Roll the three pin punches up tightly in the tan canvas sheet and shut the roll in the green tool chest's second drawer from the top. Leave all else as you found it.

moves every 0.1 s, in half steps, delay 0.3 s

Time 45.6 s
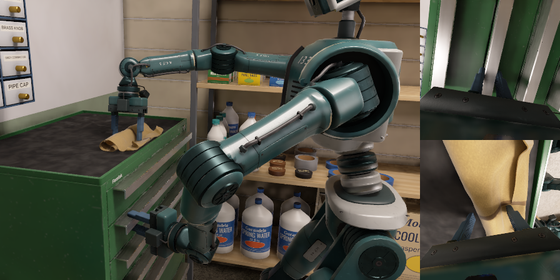C516 R441575515496598483597500477066e516514543 L456612451415501553500600500024e505552377

R500514500502500501460 L595500477e551528451
R500514500502500501490 L591500479
R500514500500500500490 L591500479e541520469
R499514502499500502490 L592500480500500500500e543522469
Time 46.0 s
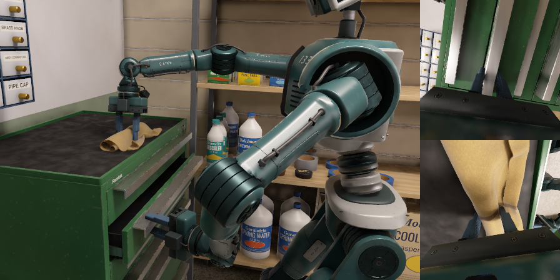C516 R442575515497599483597499477039e516515542 L472612447415500552500600500024e514557368

R500514500500500503490 L592500480
R500514500502500501490 L592498480
L592498480e544520477
L594498481e547522480
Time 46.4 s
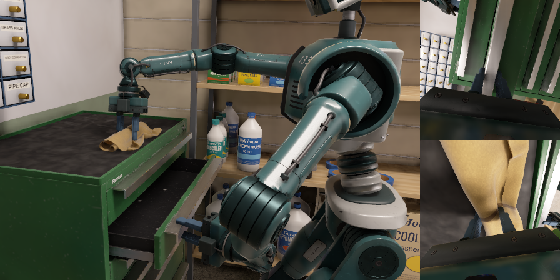C516 R442575515496598483597500476037e516515543 L491612443415500552500600500023e522561362

L592498483e540520488
L585498485501500498500e538518491
L555498492e528514493
hold
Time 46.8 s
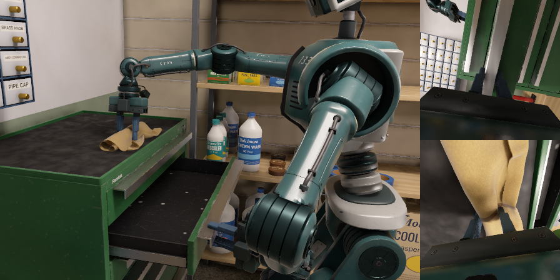C516 R442575515496599484597500476037e516514543 L511612438415500552500600500023e531565358

hold
hold
R500500500 L496498507
R499484502
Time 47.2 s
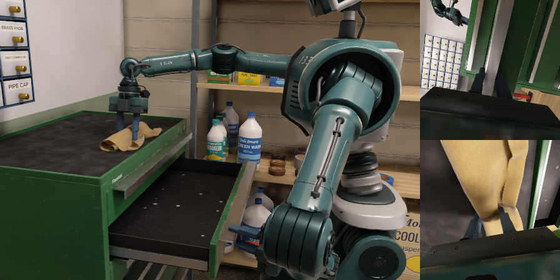C516 R442575515496599484597500476037e516515543 L518612437415500552499600500024e535567357

R497468500
R498458499
R501470498498500499490
R500488500498500499490
R500498503500500500490
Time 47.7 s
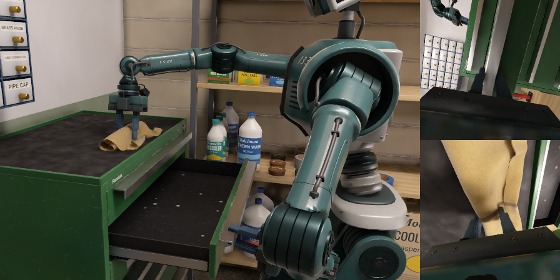C516 R441572515496599484597500476030e516512543 L518612437415500552500600500024e535567357

R502502501500500500490
R502502501500500500490
R502502501500500500490
hold
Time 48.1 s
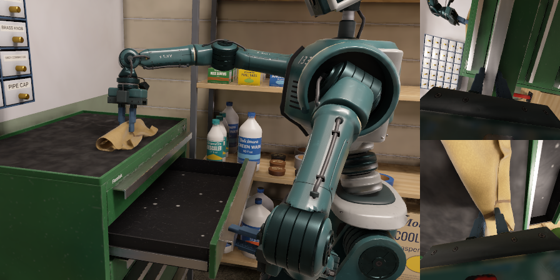C516 R441569515496599483597500476020e516511543 L518612437415500552500600500024e535567357

hold
R502510501
R502516501
R502520501
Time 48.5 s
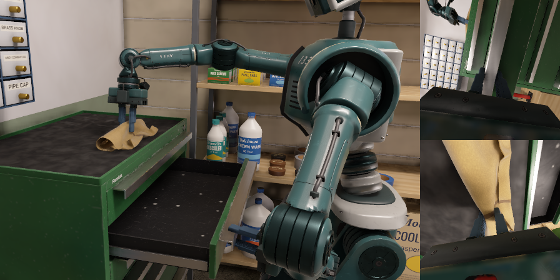C516 R441569515496599483597500476020e516511543 L518612437415500552500600500024e535567357

R502522501
R502524501
hold
hold
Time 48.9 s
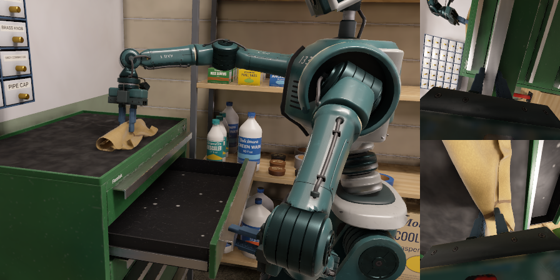C516 R441569515495598483597501476020e516512543 L518612437415500552500600500024e535567357

hold
R503522500500500497540
R503522500500500497540
R503522500500500497540
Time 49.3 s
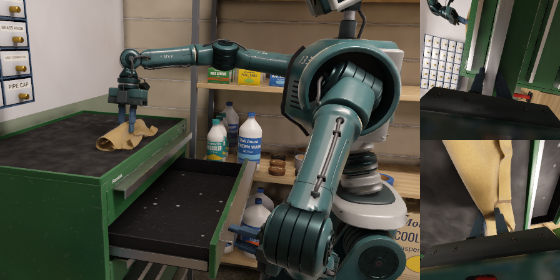C516 R441569515495598483597501476020e516512543 L518612437415500552500600500024e535567357

R502508501501500498540
R500500500500500500533
hold
hold
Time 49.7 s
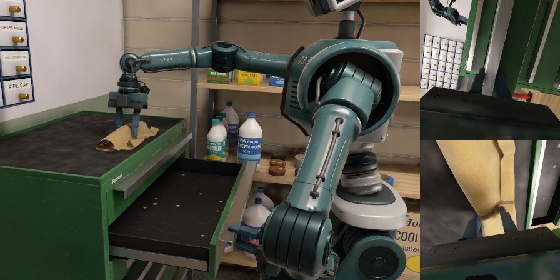C516 R442572515496599483597500476050e516513543 L518612437415500552500600499024e535567357

hold
hold
hold
hold
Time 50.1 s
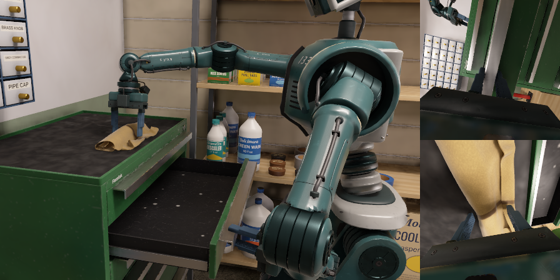C516 R442572515496599483597500476074e516513543 L518612437415500552500600499024e535567357

R499498502
hold
R500496500
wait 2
R500500503
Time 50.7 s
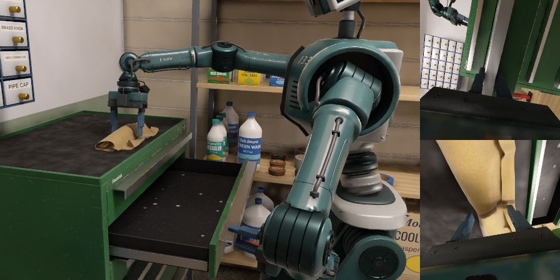C516 R441571515496599483597500476074e516513543 L518612437415500552500600499024e535567357

hold
hold
R493508502500500500494
R489516504
R493526502
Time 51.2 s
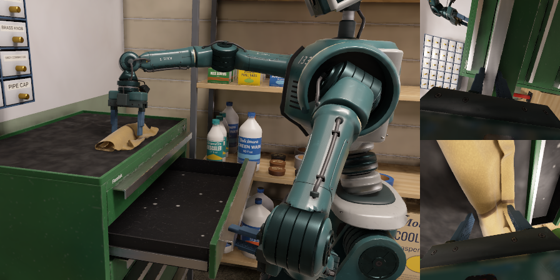C516 R441571515496599483597500476074e516513543 L518612437415500552500600499024e535567357

R499528502
R500520500
R499510502
hold
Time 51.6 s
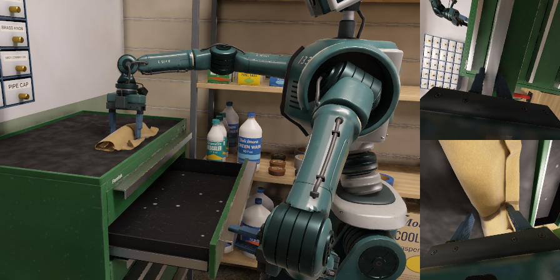C516 R440575516496599483597500476074e515516540 L518612437415500552500600499024e535567357

hold
hold
hold
R502510501500500503460
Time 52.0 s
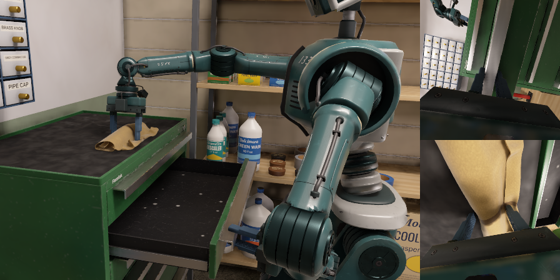C516 R440575516497599483597499476068e515516540 L518612437415500552500600499024e535567357

R506510500500500503460
R506512500502500501460
R506514500500500500490
R503514500499500502490
R502514501499500502490
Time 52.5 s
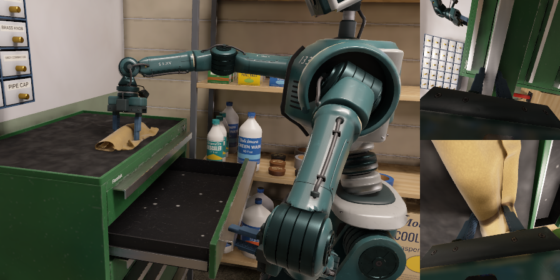C516 R441575515496599483597499476048e515515542 L518612437415500552500600499024e535567357

R502514501502498501490
R497514503502500501490
R497514503502500501490
R497514503502500501490
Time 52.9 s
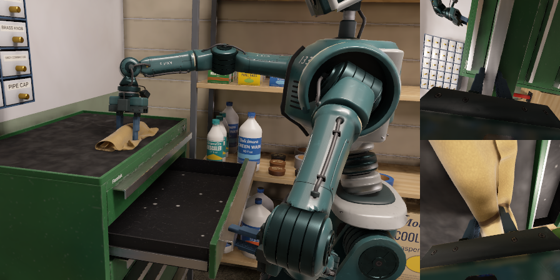C516 R442575515496598483597499476039e516515543 L518612437415500552500600499024e535567357

hold
R499516502500500500500
hold
hold
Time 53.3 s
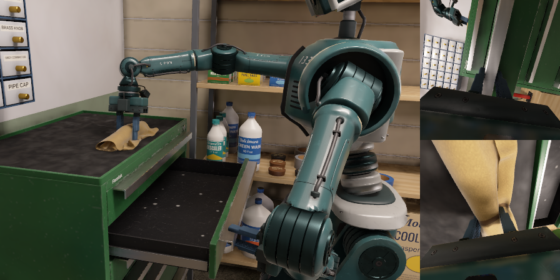C516 R442575515496598483597500476038e516515543 L518612437415500552500600499024e535567357

R497500503
R497484503
R499468502
R500460500499500502490
R500470500499500502490
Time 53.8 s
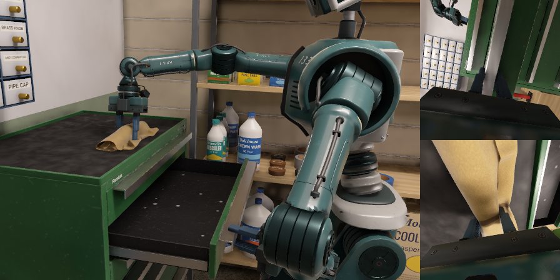C516 R441574515497599483597499476036e516515542 L518612437415500552500600499024e535567357

R500484503500500500490
hold
hold
hold
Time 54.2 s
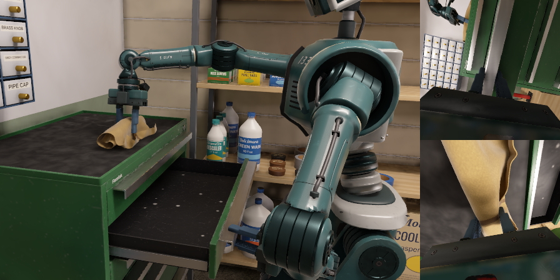C516 R441569515496599483597500477036e516512543 L518612437415500552500600499024e535567357

hold
hold
hold
hold
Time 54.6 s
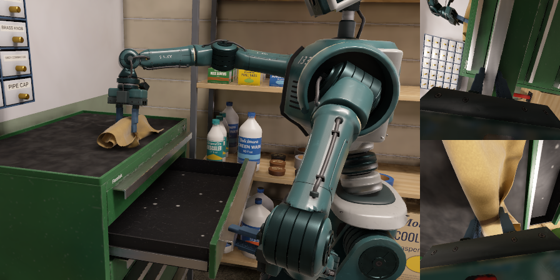C516 R441569515496599483597500477036e516512542 L518612437415500552500600499024e535567357

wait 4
R522478496500498506500
R549462490502496510500e534442570
R566454489501496511500e543434575
R573462484501496511500e547446568
R580470482502496513500e552448562
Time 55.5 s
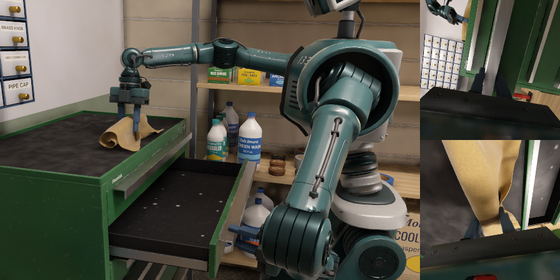C516 R446566514493599485597504478036e519506550 L518612437415500552500600499024e535567357

R589480480501498514500
R592498480501500514500
R592516480502500513500
R585536482504498511500
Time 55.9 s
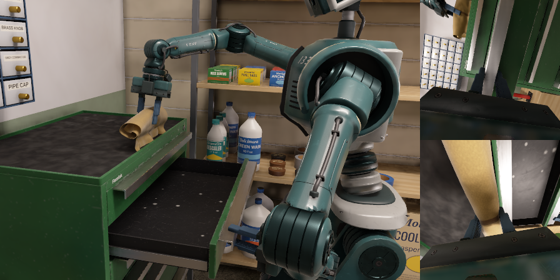C516 R463560511484598486597513480036e530495564 L518612437415500552500600499023e535567357

R577552482502498510500e519488514
R563570486501500508500
R547580488500500506500
R529590494500500503500
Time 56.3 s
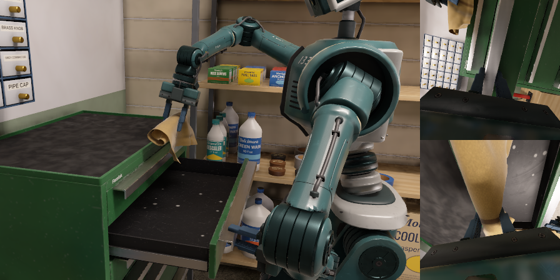C516 R481568507475596488595523481035e537491570 L518612437415500552500600499024e535567357

R515594498e473558500
R508596499e473576503
R508594499498500499500
R517584496497500495500e485576502
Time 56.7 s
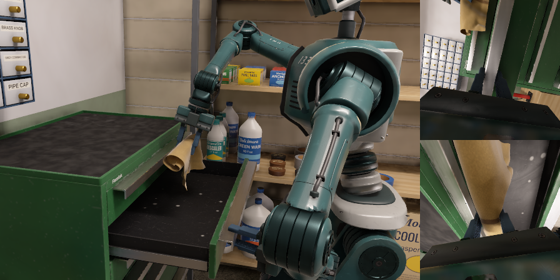C516 R487587506472595488595526480035e533498570 L518612437415500552500600499024e535567357

R527574494496500489500e492570506
R535562494496500483500e493552499
R538552493495498482500e494534495
R539544492495498482500
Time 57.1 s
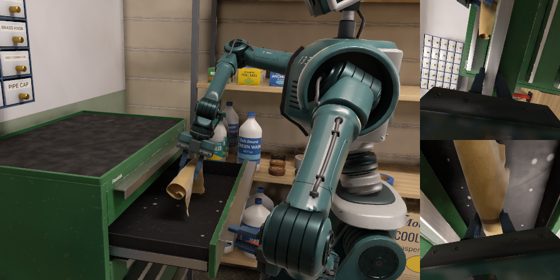C516 R491606505476596488596521480035e529514570 L518612437415500552500600499024e535567357

R538542493496500483490
R535542494498500485490
R531542495498500485475
R522528496496500489500
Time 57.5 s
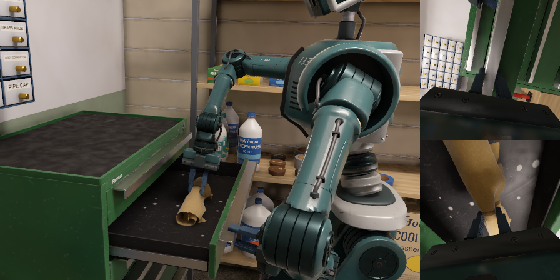C516 R498616503488598484598508480025e528521569 L518612437415500552500600499024e535567356

R511512499
R497498503502500501500 L500500500500500500500
hold
hold
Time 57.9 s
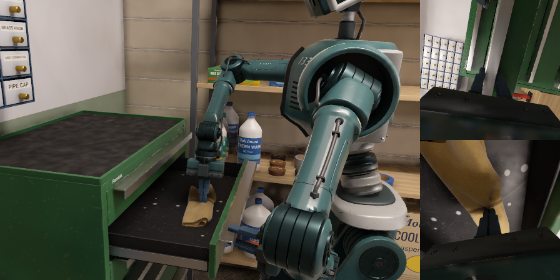C516 R502621503495598483598501480001e528525569 L518612437415500552500600499024e535567357

hold
hold
hold
R500502500500500500540
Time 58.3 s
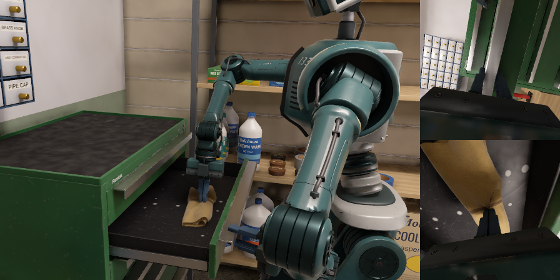C516 R502621503495599484598502480001e527524568 L518612437415500552500600499024e535567356

R500502500500500500540
R500502500500500500540
R500502500500500500540
R500502500500500500540
R500502500500500500540
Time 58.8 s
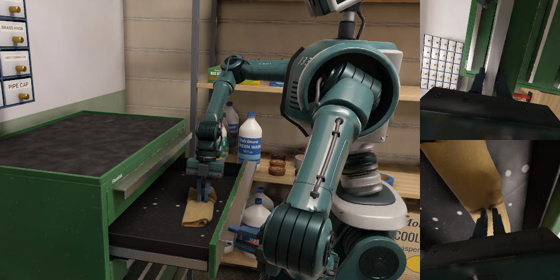C516 R502621503495599484598502480021e527525568 L518612437415500552500600499024e535567356

R500500500500500500540
R500500500500500500540
R500498500500500500540
R500500500500500500532
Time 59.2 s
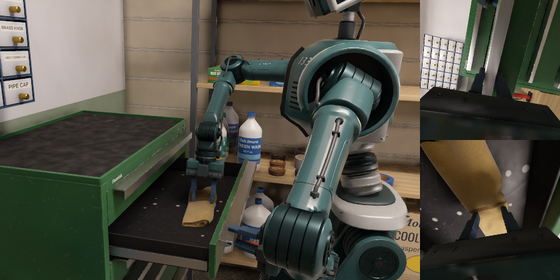C516 R502622503495599484598502480057e527525568 L518612437415500552500600499024e535567356

hold
R500500500
hold
hold
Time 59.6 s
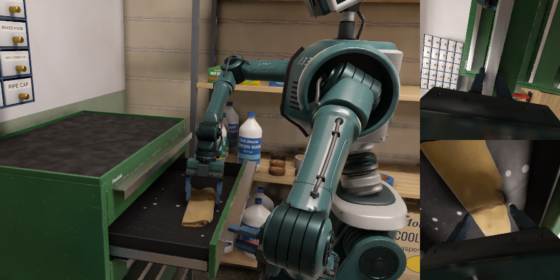C516 R502622503495599484598502480093e527525568 L518612437415500552500600499024e535567356

R500498500
R500492500
R500486500
R499482502500498500500
R497478500500496500500
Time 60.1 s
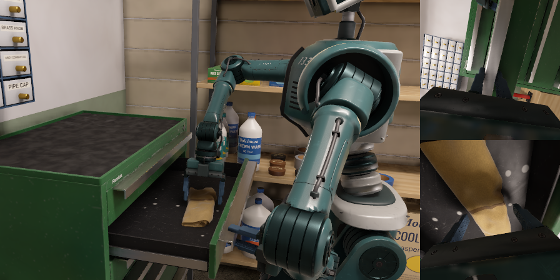C516 R502621503495599484598502480098e528524568 L518612437415500552500600499024e535567356

R496474502498494499500
R496470502500494497500
R493466502500492497500
R494472500
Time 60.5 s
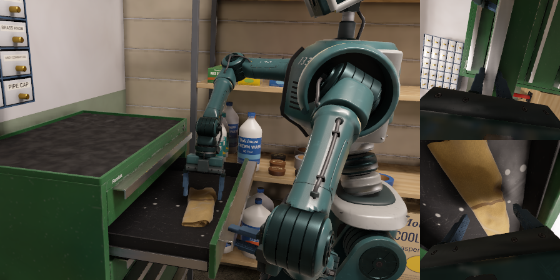C516 R501616503496598483598501483098e528522569 L518612437415500552500600499024e535567356

R497486500498496499500
hold
R500500500500500500500
hold
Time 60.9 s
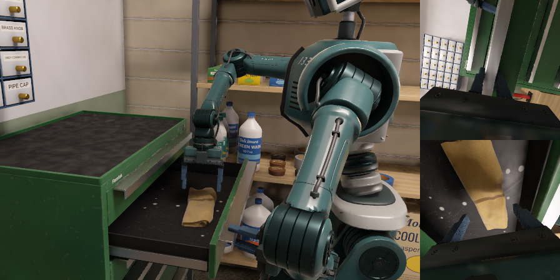C516 R500611503498598483599500487098e529519570 L518612437415500552500600499024e535567356

hold
R494524500500494503486
R490546499500488506500
R490550499500490506500
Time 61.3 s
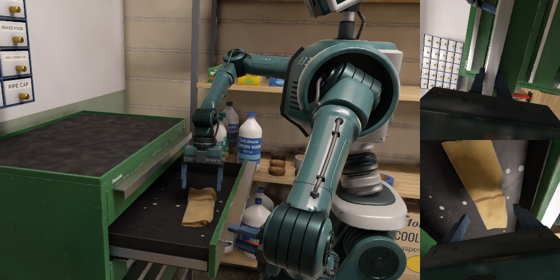C516 R500611503498598483599500487098e529519570 L518612437415500552500600499024e535567356

R494540500500494503500e489516485
R498534499e491514486
R498528499e495514493
R502526501e498520496
